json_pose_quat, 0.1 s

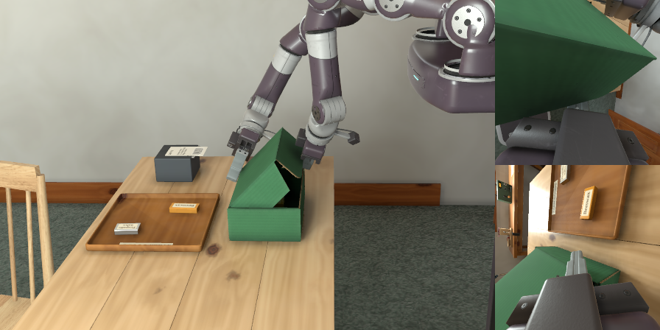R 590 -97 866, 31 71 -64, 28 -71 -65, 0. L 397 -93 901, 25 -54 -81, -18 -84 51, 0. Base. Camera 373 1487 1520, 10 -93 -36, -99 -9 -5
{"right": {"position": [0.590, -0.097, 0.866], "rotation": [0.375, -0.902, -0.074, -0.202], "gripper": 0.000}, "left": {"position": [0.397, -0.093, 0.901], "rotation": [0.276, 0.949, -0.050, 0.146], "gripper": 0.000}, "base": [0.000, 0.000, 0.000]}

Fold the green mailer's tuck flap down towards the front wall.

{"right": {"position": [0.588, -0.097, 0.865], "rotation": [0.375, -0.902, -0.073, -0.201]}, "left": {"position": [0.371, -0.092, 0.927], "rotation": [0.276, 0.949, -0.052, 0.145]}}
